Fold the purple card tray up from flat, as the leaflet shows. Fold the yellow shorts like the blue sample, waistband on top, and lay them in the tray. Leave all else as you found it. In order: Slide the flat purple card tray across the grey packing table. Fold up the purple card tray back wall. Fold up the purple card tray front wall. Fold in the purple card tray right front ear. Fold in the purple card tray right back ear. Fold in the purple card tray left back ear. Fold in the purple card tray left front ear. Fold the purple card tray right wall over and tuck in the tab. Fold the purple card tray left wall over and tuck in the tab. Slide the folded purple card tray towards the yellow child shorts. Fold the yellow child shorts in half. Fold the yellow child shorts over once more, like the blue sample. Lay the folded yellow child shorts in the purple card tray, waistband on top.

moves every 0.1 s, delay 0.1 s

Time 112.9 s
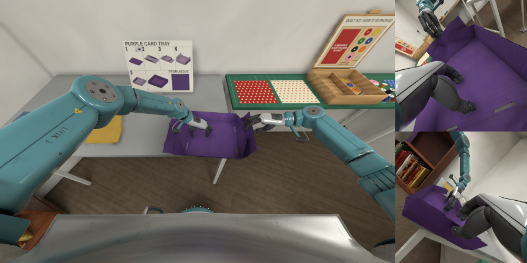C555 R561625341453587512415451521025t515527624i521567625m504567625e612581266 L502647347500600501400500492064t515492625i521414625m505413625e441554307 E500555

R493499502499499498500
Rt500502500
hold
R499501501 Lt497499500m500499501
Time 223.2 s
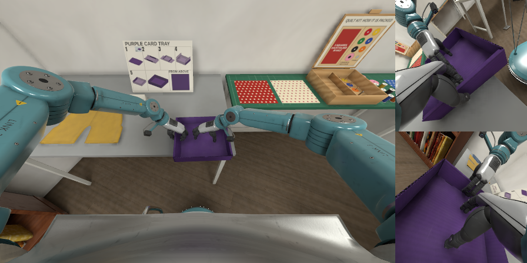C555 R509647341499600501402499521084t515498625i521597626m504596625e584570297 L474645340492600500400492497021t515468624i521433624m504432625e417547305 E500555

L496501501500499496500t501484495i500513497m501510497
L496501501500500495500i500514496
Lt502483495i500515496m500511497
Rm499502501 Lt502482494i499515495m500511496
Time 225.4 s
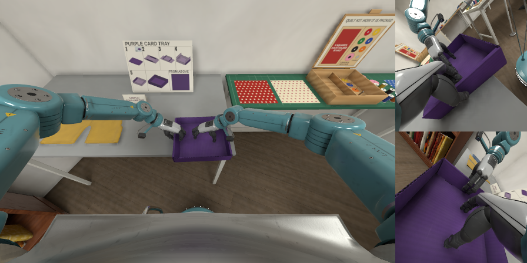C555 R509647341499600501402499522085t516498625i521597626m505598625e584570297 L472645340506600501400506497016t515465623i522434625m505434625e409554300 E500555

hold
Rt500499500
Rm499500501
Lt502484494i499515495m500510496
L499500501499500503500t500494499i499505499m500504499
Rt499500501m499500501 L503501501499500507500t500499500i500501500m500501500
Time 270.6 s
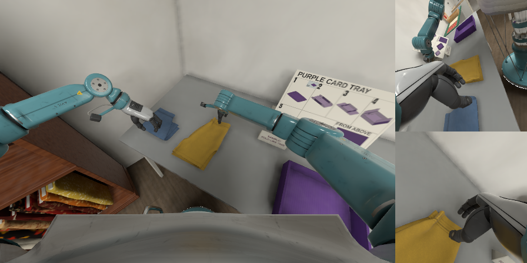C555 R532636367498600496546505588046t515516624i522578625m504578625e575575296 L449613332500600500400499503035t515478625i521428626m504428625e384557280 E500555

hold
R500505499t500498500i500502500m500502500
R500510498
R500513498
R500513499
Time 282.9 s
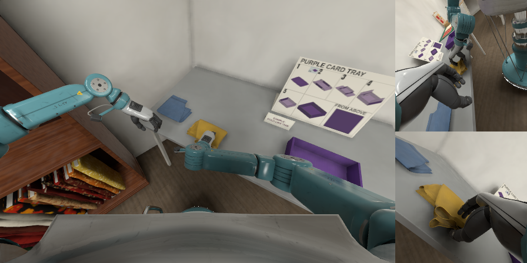C555 R512641330511597520546477586043t515518624i521576625m504576625e566596280 L449613332500600500400500503035t515478625i521428626m504428625e384557280 E500555

R500499500495500503500
R500499500
R500500501
R500500501
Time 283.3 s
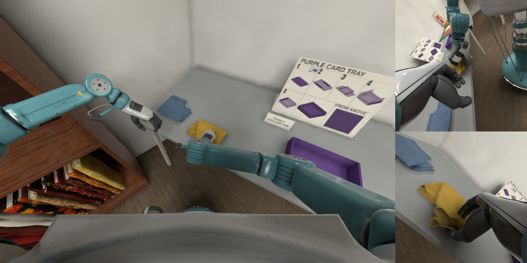C555 R511641329507599514546484587043t515518624i521575625m504576625e567596281 L449613332500600500400500503035t515478625i521428626m504428625e384557280 E500555

hold
hold
hold
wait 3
R498502498496500502500
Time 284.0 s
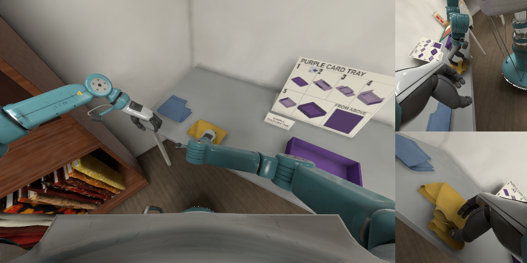C555 R511641330507599514546484587043t515518624i521575625m504576625e567596281 L449613332500600500400500503035t515478625i521428626m504428625e384557280 E500555

R496504496493500503500
R494504495492500504500
R493504494493500504500e498500501
R493504492e498500501
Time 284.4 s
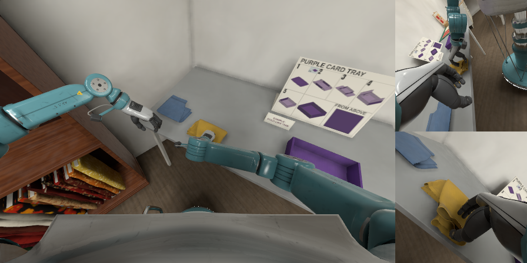C555 R510642328503600506547493588043t515518624i521575625m504576625e566596280 L449613332500600500400500503035t515478625i521428626m504428625e384557280 E500555

R494503490498500501500
R494503489
R494503489
R494502489
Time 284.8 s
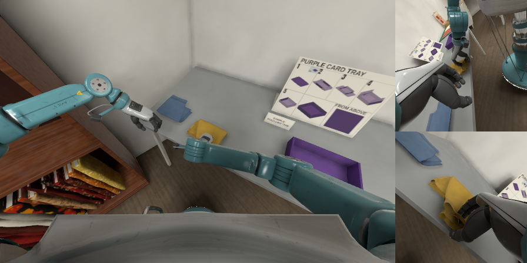C555 R507644324501600502547498588043t515518624i521575625m504576625e565596280 L449613332500600500400500504035t515478625i521428626m504428625e384557280 E500555

R494500490
R494499491
R495498492499500500500
R497493493
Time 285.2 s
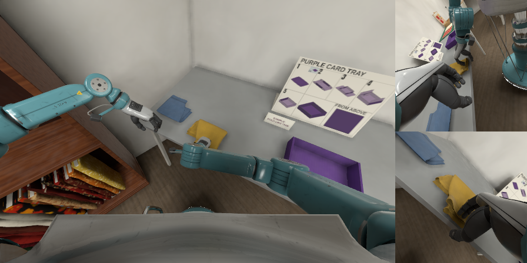C555 R504644319501600502547498588043t515518624i521575625m504576625e563598278 L449613332500600500400500503035t515478625i521428626m504428625e384557280 E500555

R498489496
R499492498
R499497500
hold
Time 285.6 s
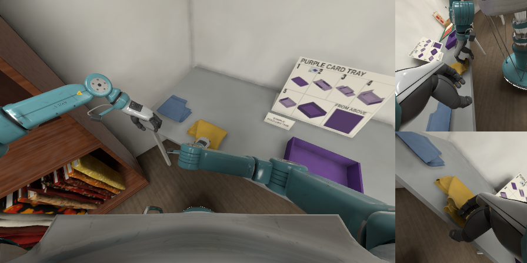C555 R503641317501600501547498588043t515518624i521575625m504576625e562598278 L449613332500600500400500503035t515478625i521428626m504428625e384557280 E500555

hold
hold
hold
R501493501t500498500i500502500m500502500
R503486504499500501500
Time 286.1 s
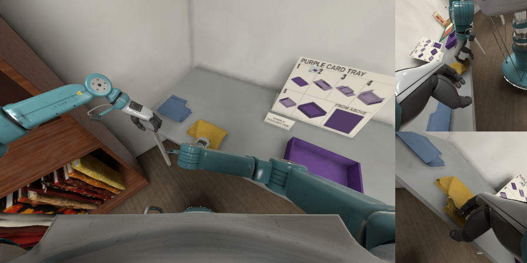C555 R503640318501600501547498588043t515518624i521575625m504576625e562598278 L449613332500600500400500503035t515478625i521428626m504428625e384557280 E500555

R506483510
R508483517498500501500
R511486525
R513489531498500501500e509487514
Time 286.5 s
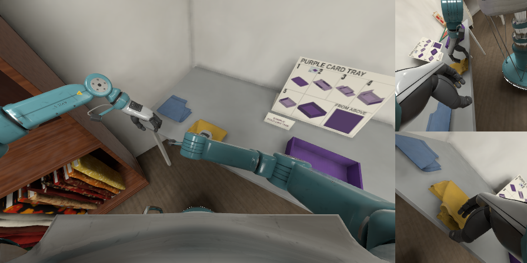C555 R506633323499600499547501588046t515516624i521577625m504578625e564595281 L449613332500600500400500503035t515478625i521428626m504428625e384557280 E500555

R514491534e509486514
R514492534499500501500e508487512
R514496534498500501500e506488510
R514500535497500502500e504489510
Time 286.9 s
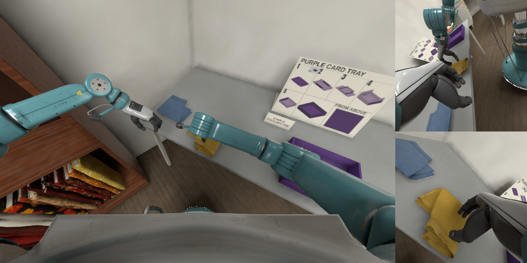C555 R512630337498600497547504588046t515516624i521577625m504578625e567590286 L449613332500600500400500503035t515478625i521428626m504428625e384557280 E500555

R514503535497501502500
R514503535497501502500
R513502533498500502500
R511502530498500501500
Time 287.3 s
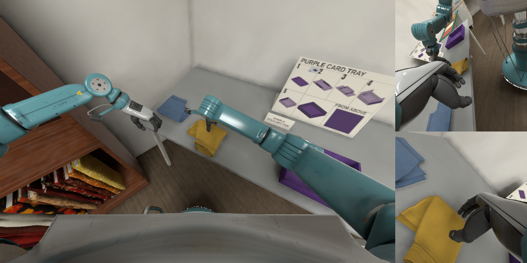C555 R518631353495599491547510587046t515516624i521577625m504578625e568584291 L449613332500600500400500504035t515478625i521428626m504428625e384557280 E500555

R509502523498501501500
R507501517
R504501509
hold
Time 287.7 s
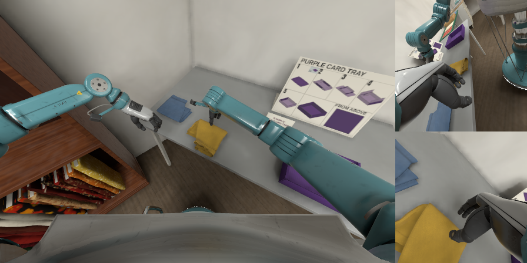C555 R521631361494599489548512587046t515516624i521577625m504578625e566582294 L449613332500600500400500503035t515478625i521428626m504428625e384557280 E500555

hold
hold
R501510500499500501500t500502500i500498500m500497500
R502519500498501501500t500504500m500499500
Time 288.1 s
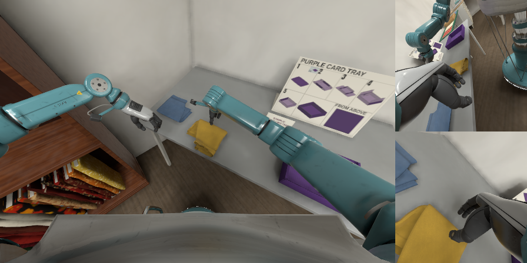C555 R521632361494599489548512587046t515516624i521577625m504578625e566582294 L449613332500600500400500503035t515478625i521428626m504428625e384557280 E500555

R502523499498501501500t500502500m500498500
R501522499499501501500t500504500i500498500m500499500
R501516499t501508499i500495499m500497499
R501510500t500499500i500500501m500499500
